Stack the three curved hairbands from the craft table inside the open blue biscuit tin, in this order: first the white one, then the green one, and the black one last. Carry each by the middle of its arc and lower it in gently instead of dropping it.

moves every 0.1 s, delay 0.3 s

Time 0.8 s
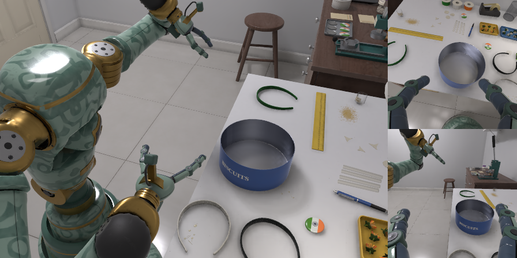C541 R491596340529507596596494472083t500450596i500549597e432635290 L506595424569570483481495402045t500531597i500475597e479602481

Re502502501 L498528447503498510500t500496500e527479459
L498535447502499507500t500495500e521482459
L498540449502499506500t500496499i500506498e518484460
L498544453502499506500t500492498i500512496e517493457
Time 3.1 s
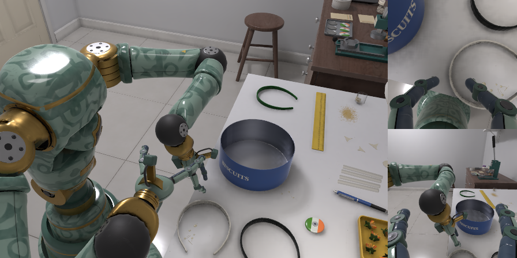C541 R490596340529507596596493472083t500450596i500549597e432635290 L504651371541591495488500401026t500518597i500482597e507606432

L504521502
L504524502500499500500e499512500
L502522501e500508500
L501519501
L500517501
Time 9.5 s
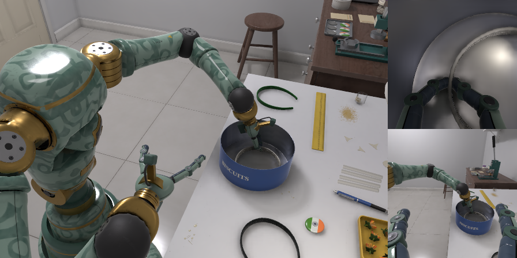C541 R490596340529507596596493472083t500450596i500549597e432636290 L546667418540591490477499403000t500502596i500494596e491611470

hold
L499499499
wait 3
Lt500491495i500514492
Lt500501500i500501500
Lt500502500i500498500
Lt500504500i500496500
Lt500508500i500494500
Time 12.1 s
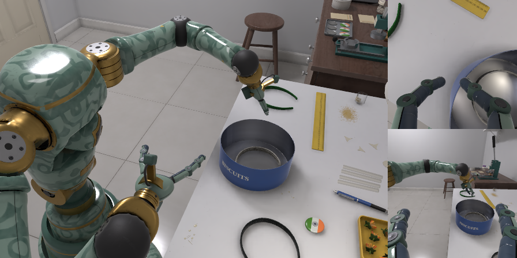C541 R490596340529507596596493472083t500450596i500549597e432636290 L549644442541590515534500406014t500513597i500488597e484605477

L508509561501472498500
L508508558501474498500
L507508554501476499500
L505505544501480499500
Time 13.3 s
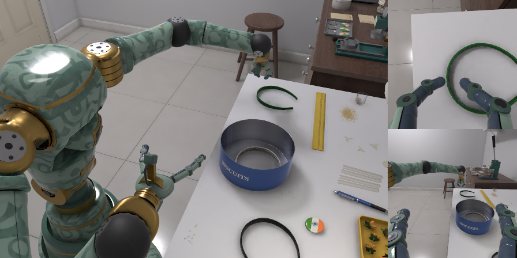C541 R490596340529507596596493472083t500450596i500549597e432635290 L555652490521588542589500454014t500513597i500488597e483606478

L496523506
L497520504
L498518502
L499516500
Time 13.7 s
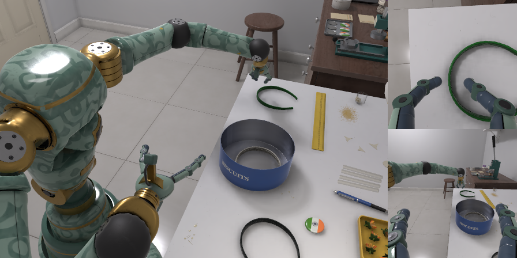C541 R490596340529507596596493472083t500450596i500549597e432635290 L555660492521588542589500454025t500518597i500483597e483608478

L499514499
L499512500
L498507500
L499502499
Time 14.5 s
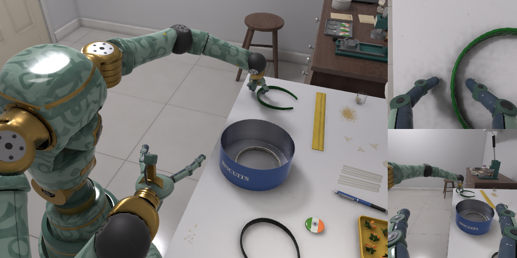C541 R490596340529507596596493472083t500450596i500549597e432635290 L555669493521588542589500454026t500519597i500482597e485611476

Lt500495500i500505500
Lt500495500i500505500
Lt500495500i500505500
Lt500495500i500505500
Lt500495500i500505500
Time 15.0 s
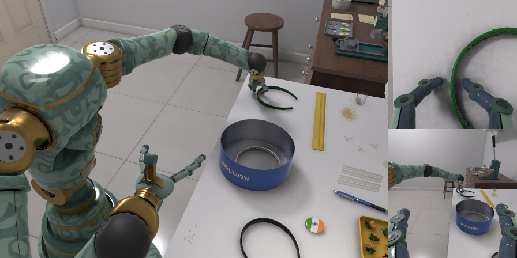C541 R490596340529507596596493472083t500450596i500549597e432635290 L555669493521588542589500454014t500513597i500487597e485611476

Lt500495500i500505500
Lt500495500i500505500
Lt500495500i500505500
Lt500495498i500507497
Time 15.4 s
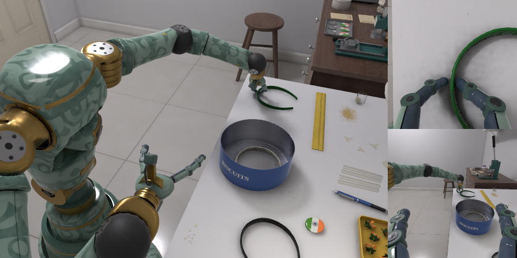C541 R490596340529507596596493472083t500450596i500549597e432635290 L555669493521588542589500454002t500506597i500493597e485611476

Lt500489493i500517490
Lt500483488i500525481
Lt500482487i500526480
Lt500482488i500525481
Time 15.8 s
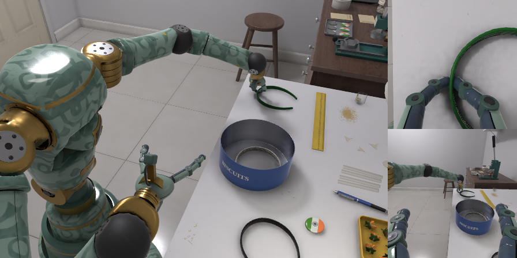C541 R490596340529507596596493472083t500450596i500549597e432635290 L555668493521588542589500454000t500504597i500495597e485611476

Li500525482
L498496500
L498485500
L499473499
L498463496
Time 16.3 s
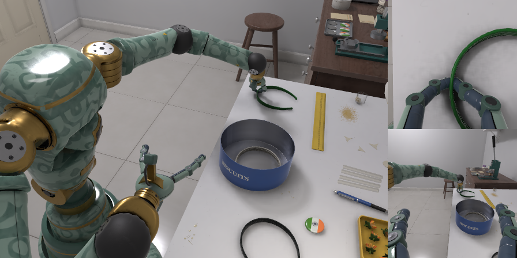C541 R490596340529507596596493472083t500450596i500549597e432635290 L555668493521588542589500454000t500504596i500495596e485611477

L496458490
L492459480500503500500
L488464468501506499500
L484473455501508499500
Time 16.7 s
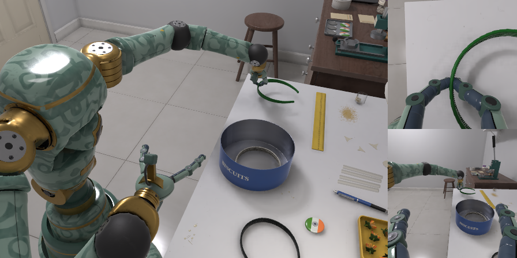C541 R490596340529507596596493472083t500450596i500549597e432635290 L554654491521588542589500454000t500504596i500495596e482607479

L481481445501510500500
L479486440501511500500
L479489439501511499500e508495495
L479490438500511499500
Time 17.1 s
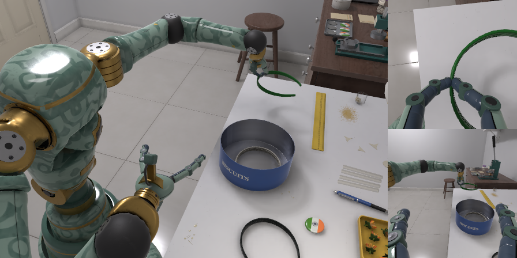C541 R490596340529507596596493472083t500450596i500549597e432636290 L548642473527588540583500444000t500504596i500496596e479605482

L478490439500510500500
L479490439501510500500
L479491440501511500500
L480493443500511499500
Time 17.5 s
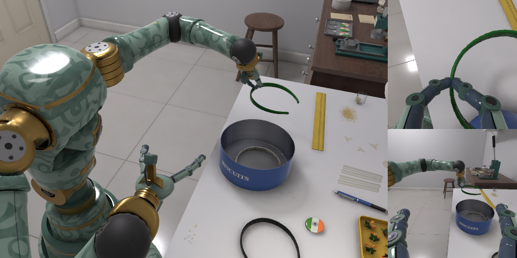C541 R490596340529507596596493472083t500450596i500549597e432635290 L540638446534587536573500431000t500504596i500496596e483603478

L482498450501511499500e522495473
L487505465501508500500
L493509481500504500500
L496507493499502500500
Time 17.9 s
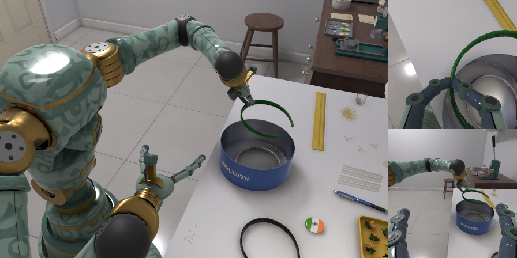C541 R490596340529507596596493472083t500450596i500549597e432636290 L532635421540586531560500420000t500504596i500496596e493601467

L498502498
hold
hold
L500511501500498500500
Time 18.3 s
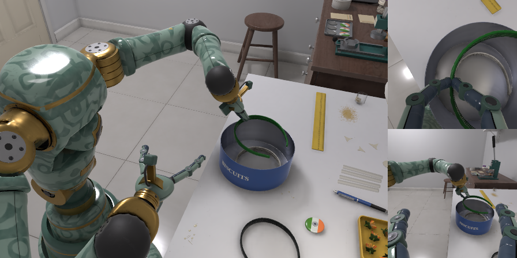C541 R490596340529507596596493472083t500450596i500549597e432636290 L530638416542586529557500418000t500504596i500495596e496602464

L501523501499497500500
L501529499
L501532498
L501533498
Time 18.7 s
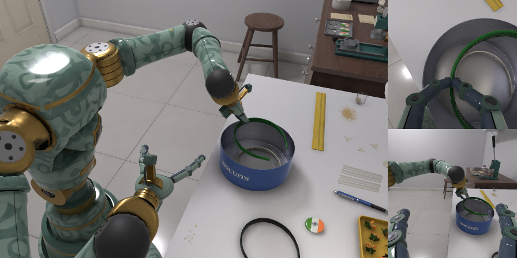C541 R490596340529507596596493472083t500450596i500549597e432636290 L531645416541586530559500419000t500504596i500496596e496604464

L500531498
L499524498
L499516499
L499511500
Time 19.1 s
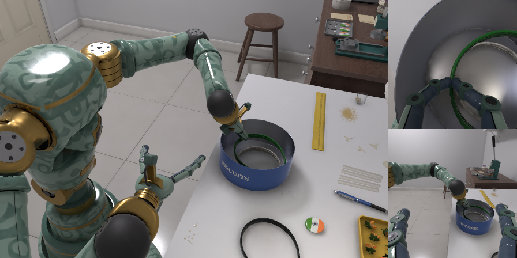C541 R490596340529507596596493472083t500450596i500549597e432636290 L531657415541586530559500419000t500504596i500495596e497610462

L500507500
hold
L499500500
hold
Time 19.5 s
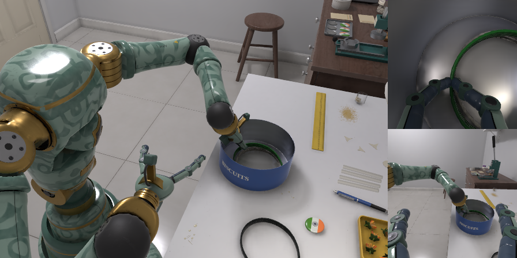C541 R490596340529507596596493472083t500450596i500549597e432636290 L532663415541586530559500419000t500504596i500495596e497612461

hold
hold
L499498500
hold
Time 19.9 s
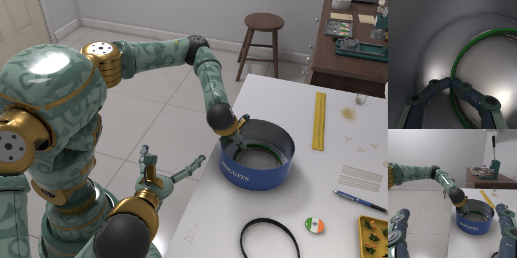C541 R490596340529507596596493472083t500450596i500549597e432636290 L532663415541586530559500419000t500504596i500495596e497612461

hold
L499499501
hold
hold
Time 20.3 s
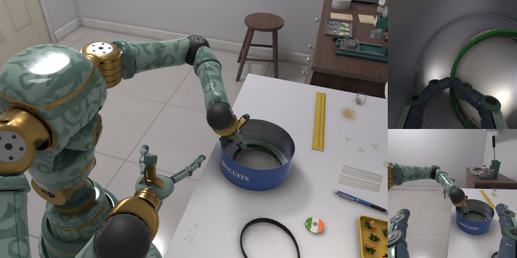C541 R490596340529507596596493472083t500450596i500549597e432636290 L532663415541586530559500419000t500504596i500495596e497612461

hold
Lt500491495i500514492
Lt500501500i500501500
Lt500502500i500498500
Lt500504500i500496500
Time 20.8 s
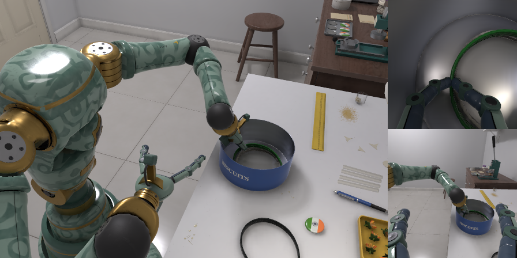C541 R490596340529507596596493472083t500450596i500549597e432636290 L532663415541586530559500419000t500504596i500495596e497612461

Lt500506500i500494500
Lt500506500i500494500
Li500496500
hold
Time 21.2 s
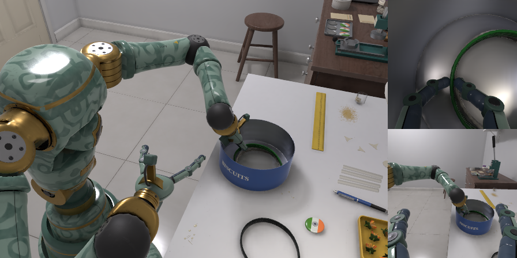C541 R490596340529507596596493472083t500450596i500549597e432636290 L532663415541586530559500419008t500510596i500491597e497612461

L499493500
L499482499500501500500
L499472495500502500500e502486499
L500466489500502500500
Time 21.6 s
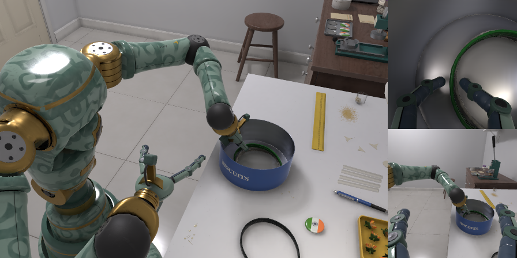C541 R490596340529507596596493472083t500450596i500549597e432636290 L532661415541586530559500419014t500513596i500488597e497612462

L500466477500503500500
L500472464500505500500
L501480454500506500500
L502487447500505500500
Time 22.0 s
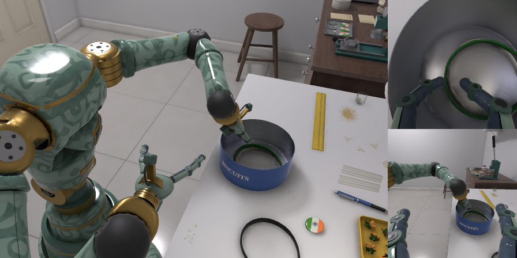C541 R490596340529507596596493472083t500450596i500549597e432635290 L532647407542586528555500417014t500513596i500488597e499606458

L501492443500505500500
L501494442500505500500
L501496442500505500500
L501498443500506500500
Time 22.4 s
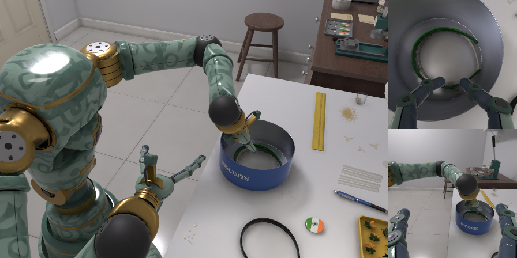C541 R490596340529507596596493472083t500450596i500549597e432635290 L533643387544587525549500413014t500513596i500488597e506604439

L501505450499506500500
L500515462499504500500
L500521476500502500500
L500520489
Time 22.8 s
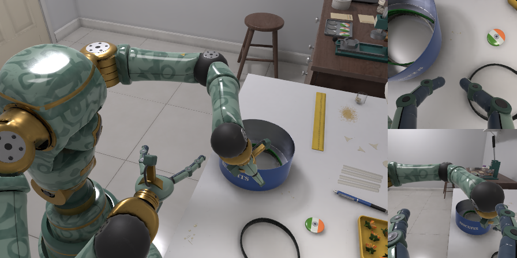C541 R490596340529507596596493472083t500450596i500549597e432635290 L534644360545587521541500409014t500513596i500488597e507604416

L500514498500501499500
L500506501
hold
hold
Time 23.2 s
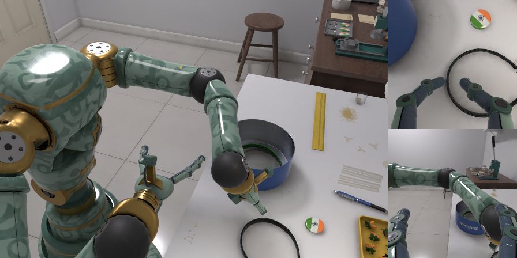C541 R490596340529507596596493472083t500450596i500549597e432635290 L535651355546586520540500408014t500513596i500488597e505608409

hold
hold
L499499502
L499499503
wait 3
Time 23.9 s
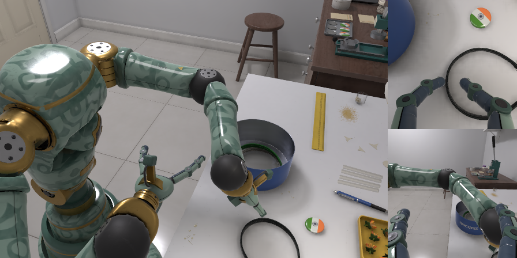C541 R490596340529507596596493472083t500450596i500549597e432635290 L535652356546586520540500408014t500513596i500488597e505608409

L498510503499500501500t500506500i500494500
L498521505
L498524506
L498521504
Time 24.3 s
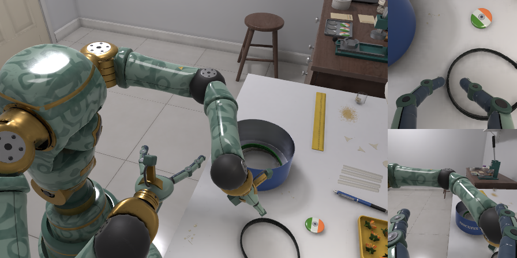C541 R490596340529507596596493472083t500450596i500549597e432635290 L534653356546587520540500408016t500514596i500487597e505609410

L499518503
L499516502
L499515501
L499513501
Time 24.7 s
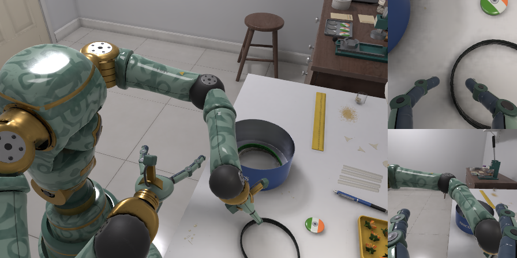C541 R490596340529507596596493472083t500450596i500549597e432635290 L534663357545587520540500408026t500519596i500482597e505614411

L500507501
hold
hold
hold
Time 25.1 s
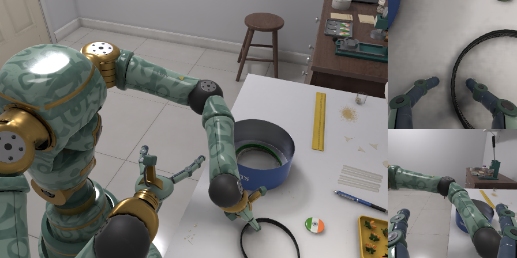C541 R490596340529507596596493472083t500450596i500549597e432635290 L534669357545587520540500408026t500519596i500482597e504617410

Lt500495500i500505500
hold
Lt500495500
Lt500495500i500505500
Lt500495500i500505500
Lt500495500i500505500
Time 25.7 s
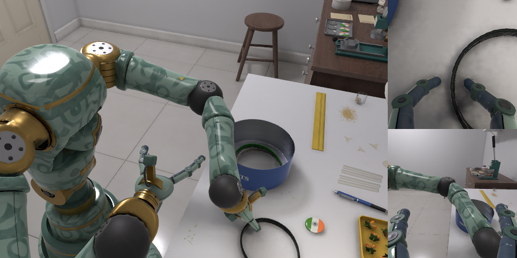C541 R490596340529507596596493472083t500450596i500549597e432635290 L534668357545587520540500408018t500514596i500485597e504617410

Lt500495500i500505500
Lt500495500i500505500
Lt500495500i500505500
Lt500495500i500505500
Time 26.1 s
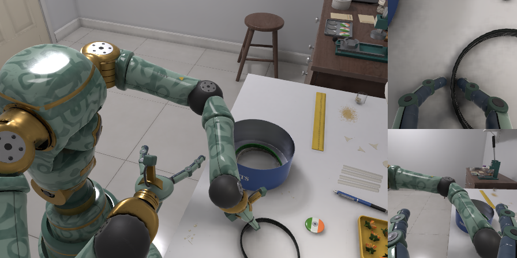C541 R490596340529507596596493472083t500450596i500549597e432635290 L534668357545587520540500408007t500509596i500491597e504617410

Lt500497498i500506497
Lt500490494i500516491
L499493501t500484489i500524483
L499480501t500482488i500525482
L500468503
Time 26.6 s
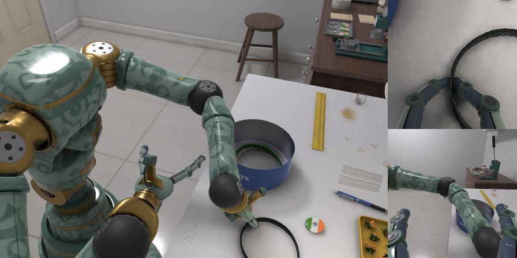C541 R490596340529507596596493472083t500450596i500549597e432635290 L534668357545587520540500408000t500505597i500494597e504617410

L501460507
L502458515500502500500t500483489
L504461524500506500500
L507467536501511501500
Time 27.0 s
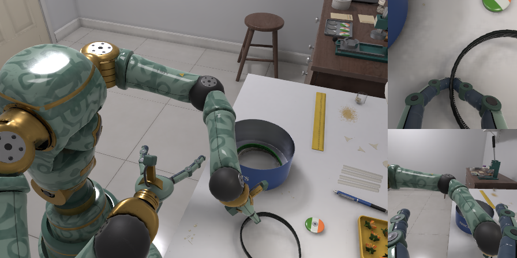C541 R490596340529507596596493472083t500450596i500549597e432635290 L534659358545587520540500408000t500504596i500495596e506611412

L509473550501516502500
L511479559501519502500
L512483562502519501500
L512485562502518501500e482492562
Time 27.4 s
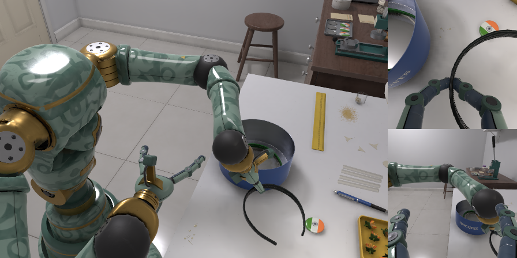C541 R490596340529507596596493472083t500450596i500549597e432635290 L537643370547587515528501404000t500504596i500495596e507603430

L512486562502518502500
L511488559502519502500
L511491554502519501500
L509498543501515501500
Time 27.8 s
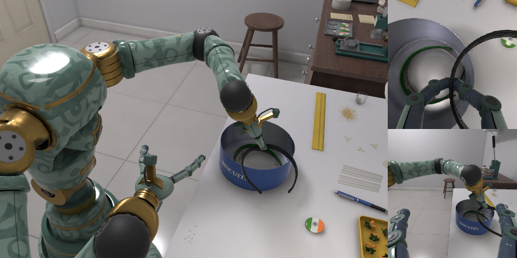C541 R490596340529507596596493472083t500450596i500549597e432635290 L543636400547588502497504400000t500504596i500495596e499600458

L505506527501510501500
L502508513
L500504505
L499500501500500500500
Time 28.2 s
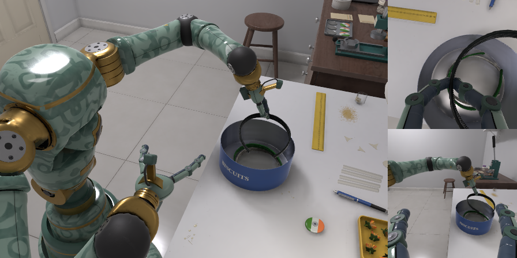C541 R490596340529507596596493472083t500450596i500549597e432635290 L546635418545589494475506403000t500504596i500495596e490601472

hold
hold
hold
hold
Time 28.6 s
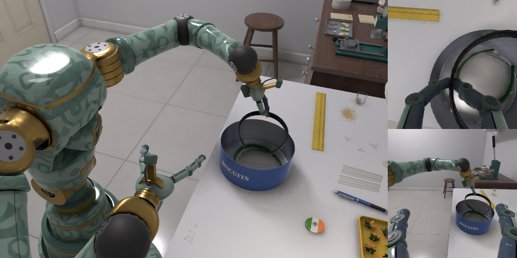C541 R490596340529507596596493472083t500450596i500549597e432635290 L547636419545589493474506404000t500504596i500495596e489602473

L498500499
hold
L499499499
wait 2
L502503499501504499500
L505507498503508499500
